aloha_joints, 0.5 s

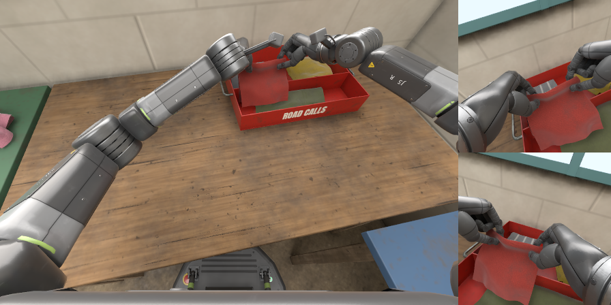R joints 85 46 -80 81 -98 30 -150, 675 -161 922, 18 51 -84, 94 16 30, 0, tips 16 41 122, 16 56 124, 7 45 62, -10 43 56, -22 42 51. L joints 71 8 -60 82 15 -69 76, 659 -65 922, 34 -36 -87, -94 -16 -30, 0, tips 13 -41 123, 16 -55 124, 7 -45 63, -10 -43 56, -22 -42 51. Torso joints 219. Base. Head 0 52. Camera 124 -2 1290, 52 0 -85, 0 -100 0
[1.237, 0.133, -1.040, 1.435, 0.268, -1.211, 1.334, 0.00, 0.013, -0.041, 0.123, 0.016, -0.055, 0.124, 0.007, -0.045, 0.063, -0.010, -0.043, 0.056, -0.022, -0.042, 0.051, 1.484, 0.795, -1.390, 1.413, -1.706, 0.527, -2.615, 0.00, 0.016, 0.041, 0.122, 0.016, 0.056, 0.124, 0.007, 0.045, 0.062, -0.010, 0.043, 0.056, -0.022, 0.042, 0.051, 0.219, 0.000, 0.000, 0.000, 0.001, 0.908]

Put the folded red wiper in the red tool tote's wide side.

[1.280, 0.064, -1.036, 1.160, 0.349, -1.094, 1.209, 0.00, 0.017, -0.058, 0.116, 0.019, -0.038, 0.117, 0.007, -0.044, 0.064, -0.010, -0.043, 0.056, -0.021, -0.041, 0.052, 1.450, 0.661, -1.392, 1.200, -1.688, 0.489, -2.646, 0.01, 0.017, 0.056, 0.116, 0.019, 0.040, 0.117, 0.007, 0.045, 0.062, -0.010, 0.043, 0.056, -0.021, 0.042, 0.051, 0.219, 0.000, 0.000, 0.000, 0.001, 0.908]
